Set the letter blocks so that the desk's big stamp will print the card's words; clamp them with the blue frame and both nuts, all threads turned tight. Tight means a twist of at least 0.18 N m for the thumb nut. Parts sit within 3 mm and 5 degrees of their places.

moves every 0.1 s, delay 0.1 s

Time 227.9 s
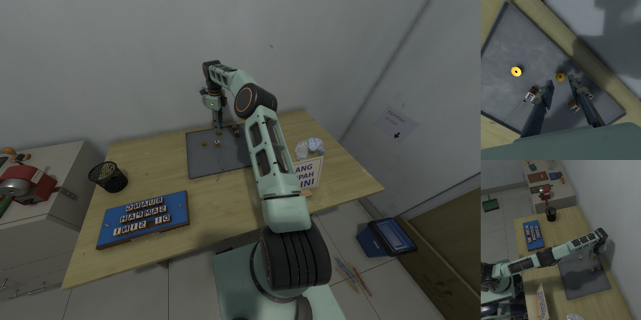C549 R470638428500600500531500595037e508560349

R498516500
R499516500
R500512500
R500508500
R500505500
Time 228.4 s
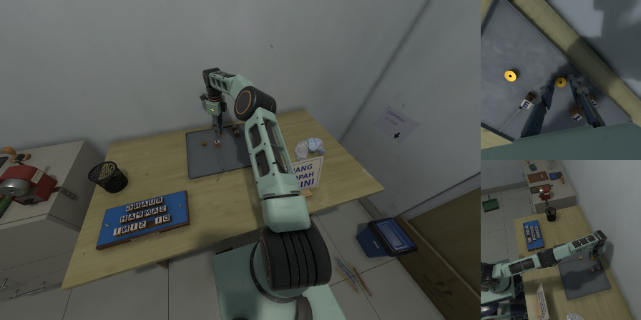C549 R470645428500600500531500595037e509562350

R500503500
hold
hold
hold
R500500500500500500463
hold
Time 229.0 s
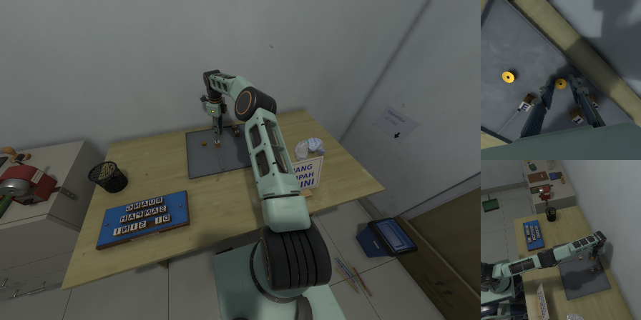C549 R470646428500600500531500595037e509562350

hold
hold
hold
hold
R500496500
R500489500
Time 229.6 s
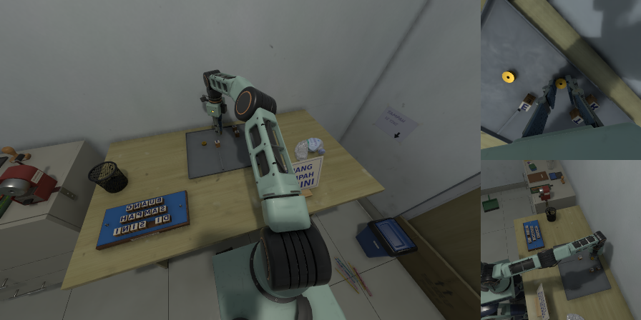C549 R470646428500600500531500595024e509562350

R500482500
R500478500
R499476494500496499500
R496476485500490499500
R493481471500481500500e518467488
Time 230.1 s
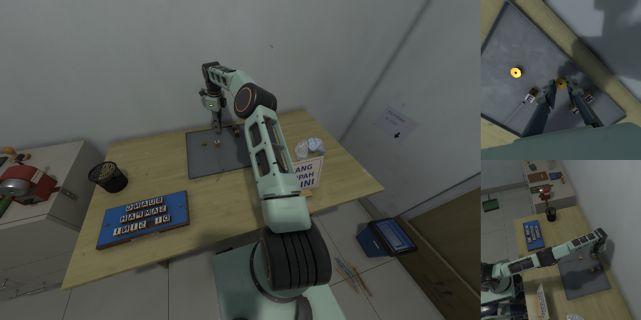C549 R470636426501600500527500596024e509555347

R490489456499470500500
R487495444499463500500
R486498440499460500500
R486500439499459500500
R486501439498459500500
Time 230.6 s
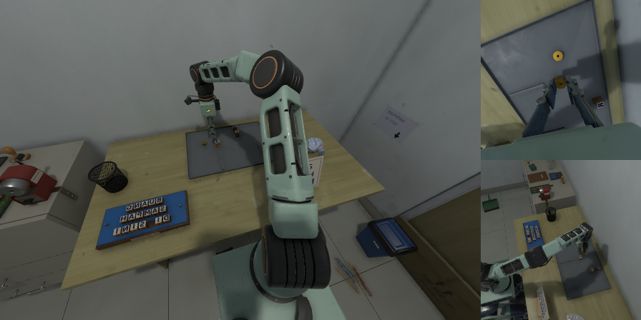C549 R463631400501600501467499594024e521534336

R486501439498460500500e514481484
R486500439498460500500e512484486
R486500440499460500500e509486487
R485500439499459500500e506488488
R486501440499459500500e504491490
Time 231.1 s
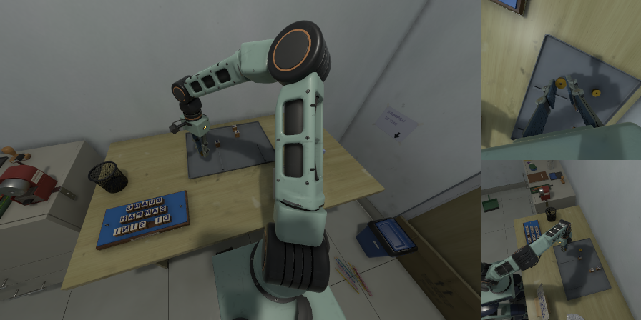C549 R455631368500600501411500546024e526525327

R486500440499460500500e502493493
R486500440499460500500
R486500441499460500500
R485501441499460500500
R486501441499461499500
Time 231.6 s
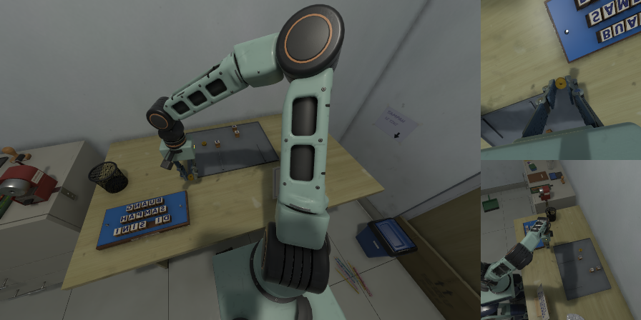C549 R447631335500600501404500471024e525522324

R488503450499467499500
R491506464498476500500
R495506480498486501500
R498503492
R500501498500499500500
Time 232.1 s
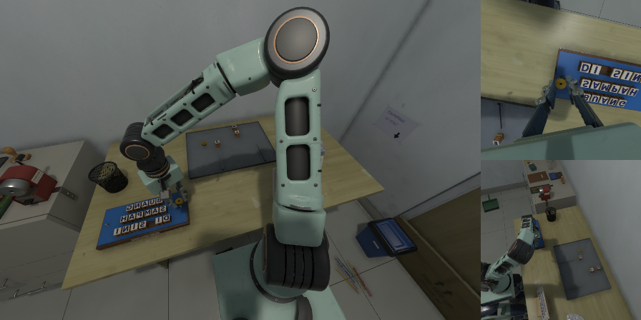C549 R442633315500600500427499431024e520523326

hold
R500500501
R500501501
R499505501499501500500
R499507501
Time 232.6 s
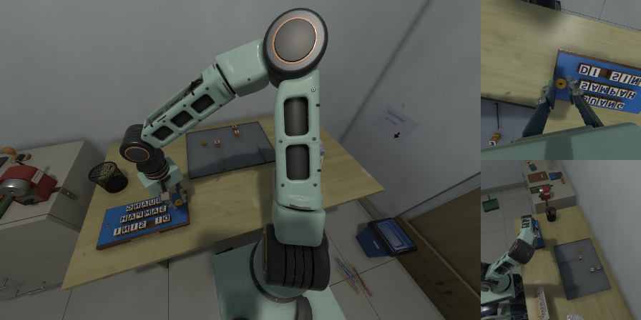C549 R442634315500600500427500431024e519524326

R499507501
R500505500
R500503500
R500503500
R500503500
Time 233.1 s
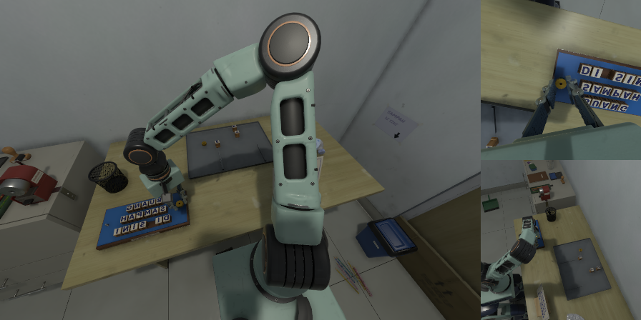C549 R442637315500600499427499432024e518525327

hold
R500501501
hold
hold
hold
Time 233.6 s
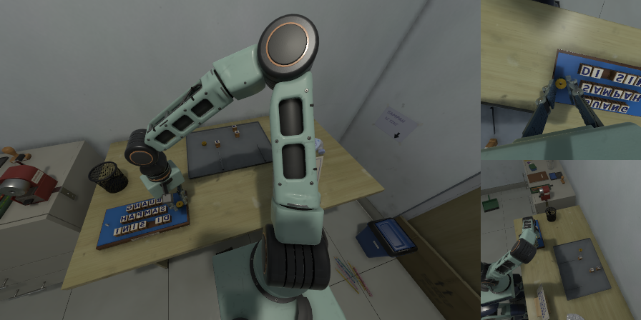C549 R442638315500600499427499432024e518525328

R500501501
R500503501501502500500
R500502501501514500500
R500501501500529500500
R500501501500544500500e494486482
R500502501501554500500
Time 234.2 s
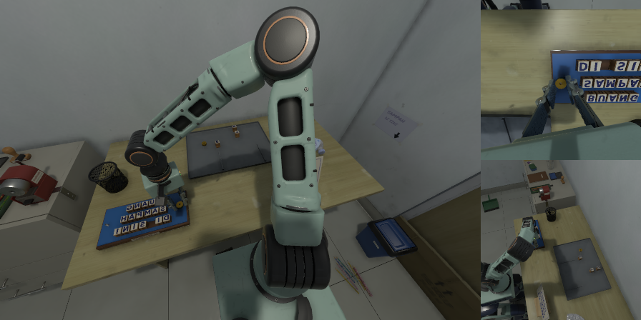C549 R442638315500600499406499465024e516521323

R500502501501558500500
R500501501500558500500
R500501501500559500500
R500501501501559500500
R500501501501559499500
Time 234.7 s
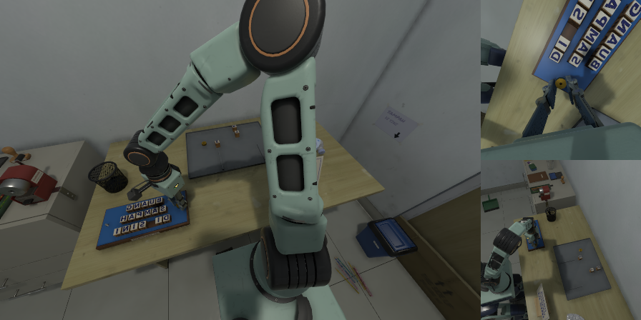C549 R442638315499600499424500565024e510512309

R500501501500559499500e489492481
R500501501500559500500
R500501501501558500500
R500501501501558500500
R500501501500559500500
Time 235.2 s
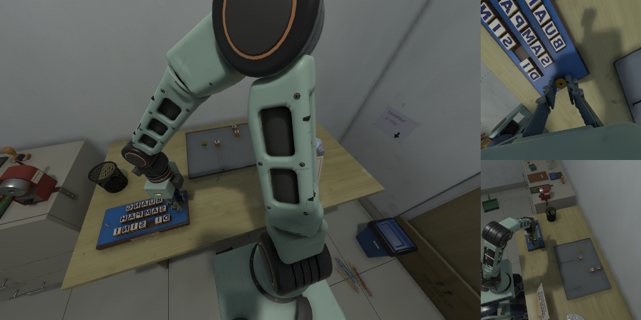C549 R442638315500600500523500597024e505509299

R500501501500559500500
R500501501500558500500
R500501501500558500500
R500501501500558500500
R500501501500558500500
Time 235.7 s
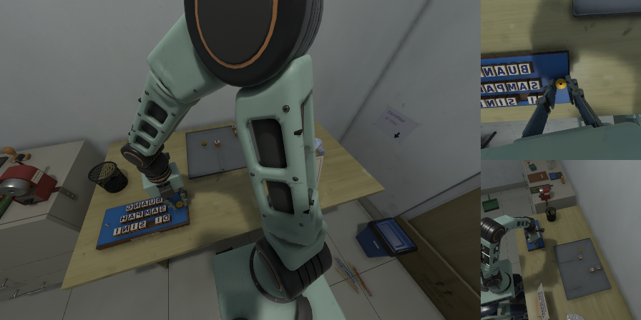C549 R442638316500600500597500525024e501507292

R500501501500558500500
R500501501500558500500
R500501501500558500500
R500501501500559500500e496500496
R500501501500559500500
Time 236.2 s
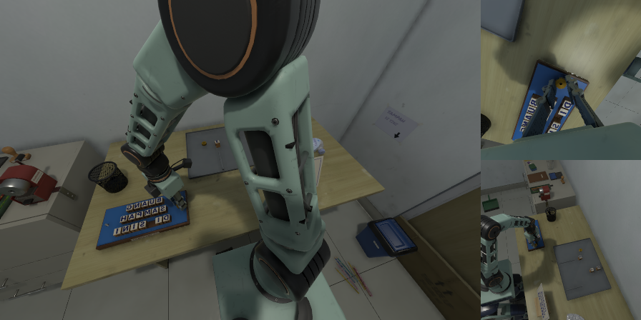C549 R442638316501600500568499426024e499507288

R500501501500559500500
R500501501500557499500
R500501501500549499500
R500501501500538500500
R500501501500521500500
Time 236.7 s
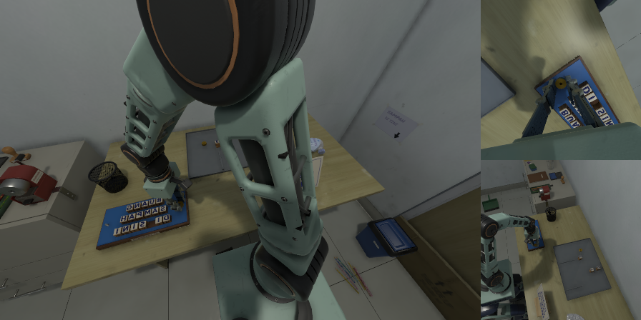C549 R442639316501600499480499402024e497506285

hold
R500501501500501500500
hold
R500501501500500500510
R500501501500499500509
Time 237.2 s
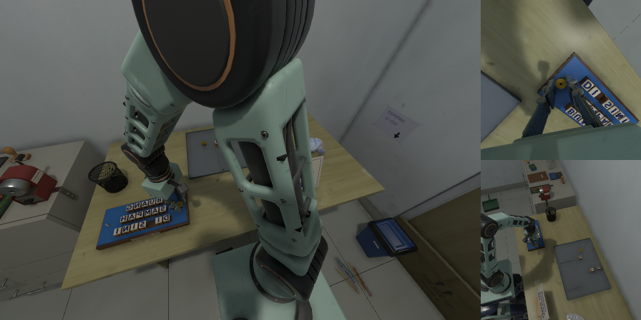C549 R442639316501600499473499404025e496506285

hold
hold
R500500500500498500500
R500501500501486500500
R500501499501472500500
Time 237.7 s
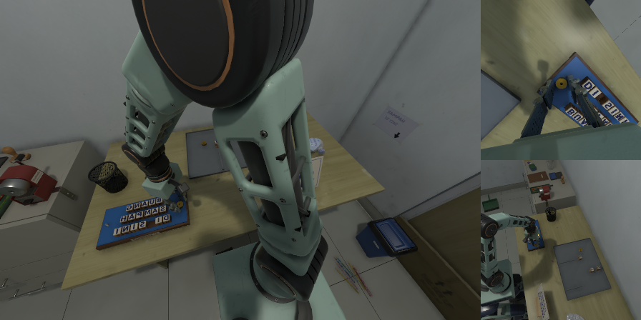C549 R442639316501600500482500402033e496506285

R500501499500459500500
R500500500500450500500
R500500501500445500500
R500500500500444500500
R500500500500445500500
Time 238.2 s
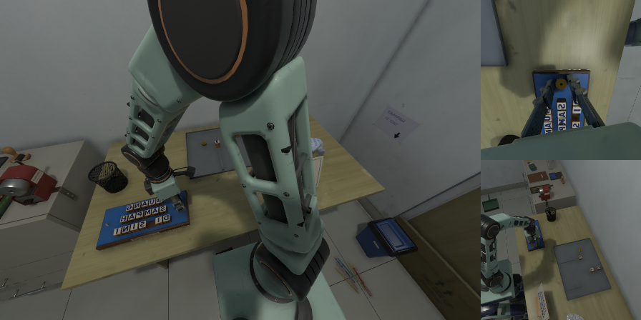C549 R442639316500600500567500426033e498507288

R500500500500445500500e506502511
R500500500500445500500
R500500500500444500500
R500500499500445499500
R500501500500445499500
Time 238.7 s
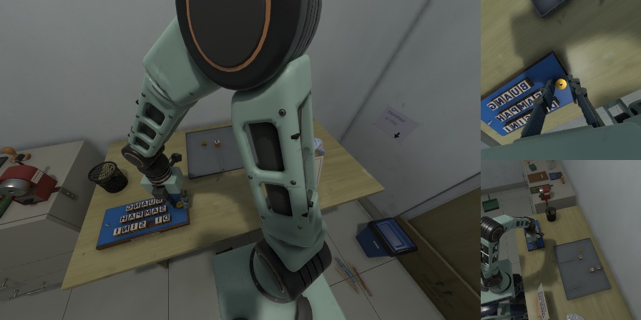C549 R442639315500600500598499520033e501507293

R500500501499445500500
R501500500499444500500
R500500500500444500500e508503514
R500501500500445500500
R500500500500445500500
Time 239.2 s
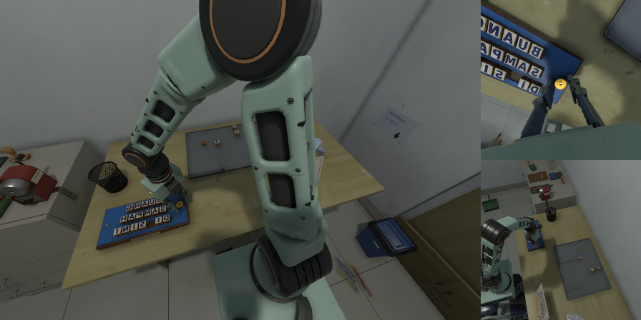C549 R442639316500600500533500594033e504509299

R500500500500445500500
R500500500500445500500
R500500500500445500500
R500500500500445500500e510509521
R500501500500445500500
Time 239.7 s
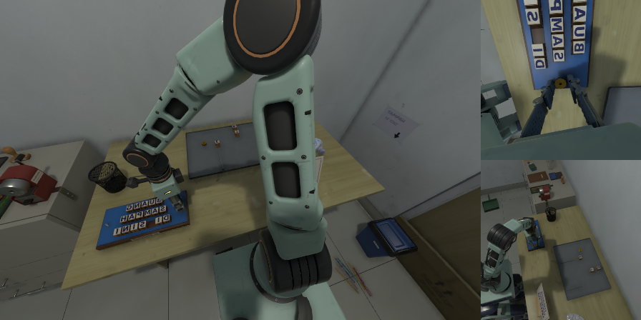C549 R442639316500600500436500577033e509512308

R500501500500445500500
R500500499500445500500
R500500500500444500500
R500500500500446500500
R500500500500454500500e509517522
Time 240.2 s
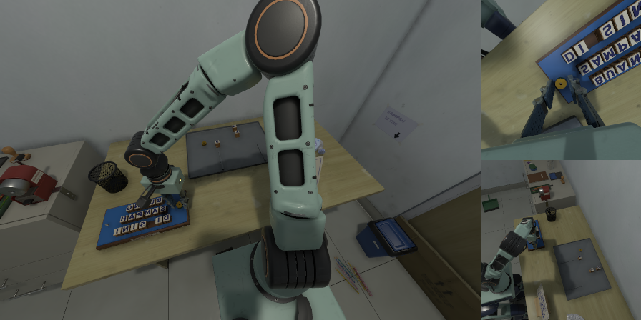C549 R442639315500600500401500485033e514519320

R500500500500465500500
R500500500500479500500
R500500500
hold
hold
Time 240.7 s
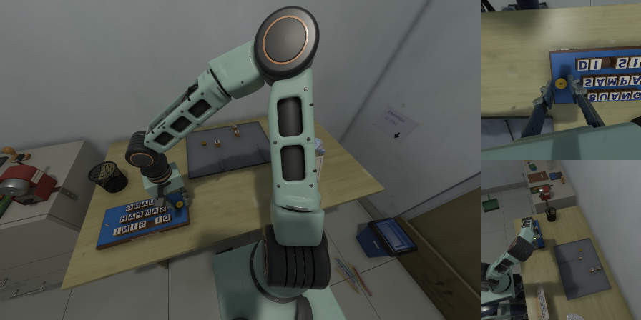C549 R442639316500600500412499453033e517523325

R500500500500501500467
hold
R500500500500500500500
hold
hold
hold
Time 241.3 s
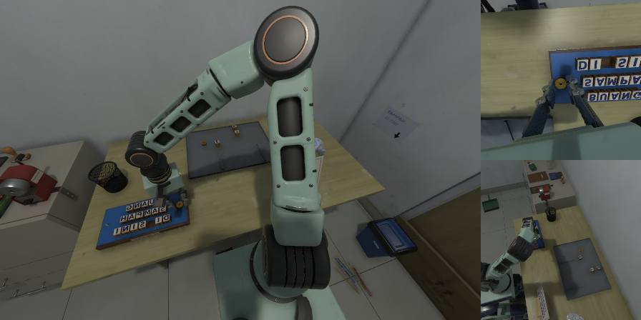C549 R442639315499600500412499453025e517523325

R501500500500507500500
R501500499500521500500
R501500499500535500500
R501500499500547500500
R500500499500554499500
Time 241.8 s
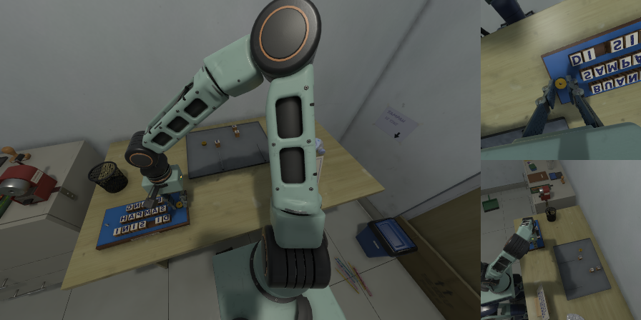C549 R442639315499600500400499499025e514518318

R500500499500556499500
R500500499500556500500
R500500499500556500500e491490480
R500500499500556500500
R500500500500555500500
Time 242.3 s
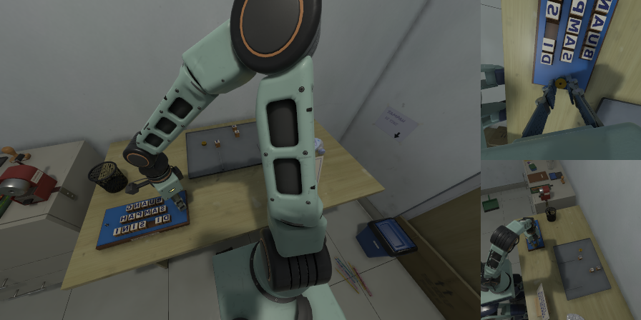C549 R442639315500600500448500586025e508511306

R500500500500555500500
R500500500500556500500
R500500500500556500500
R500500500500555500500
R500500500500555500500
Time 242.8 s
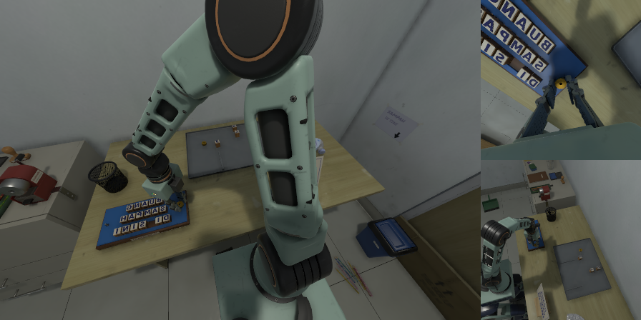C549 R442639315500600500546500589025e504508298

R500500500500556500500
R500500500500556500500
R500500501500556500500
R500500501500555500500
R500500501500555500500
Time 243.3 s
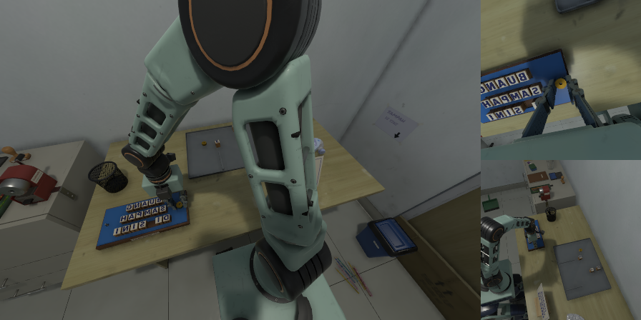C549 R442639315500600500600500505025e500507292

R500500501500555500500
R500500501500555500500
R501500501500555500500
R501500501500556499500
R501500500500556499500
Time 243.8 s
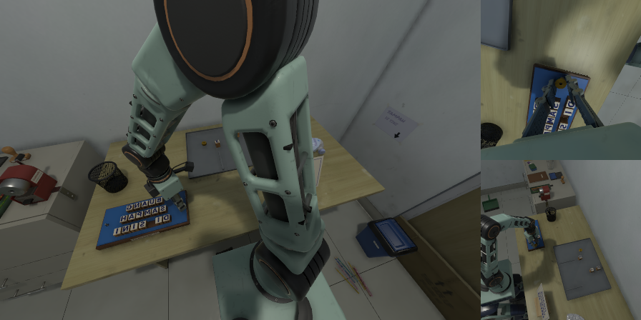C549 R442639315500600499555499417025e498507287

R501500500500555499500e497499496
R501500500500550500500
R501500500500542500500
R501500500500528499500
R501499500500513499500
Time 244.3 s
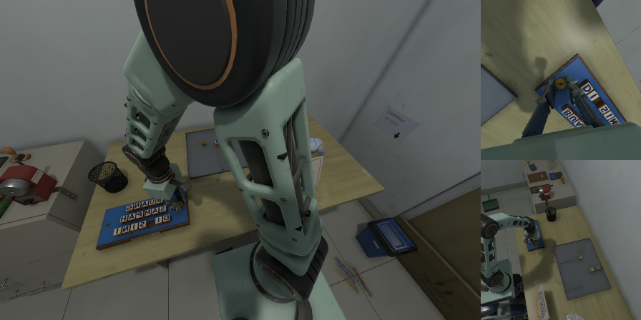C549 R442639315500600500477500403025e496506285

hold
hold
R501499500500499500510
R501499500500499500508
hold
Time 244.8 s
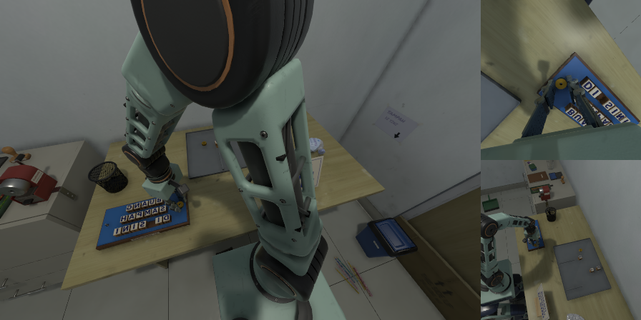C549 R442639316500600500474500404033e496506285

hold
R500501500500498500500
R500501500500486500500
R500500500500472500500
R500500500500459500500
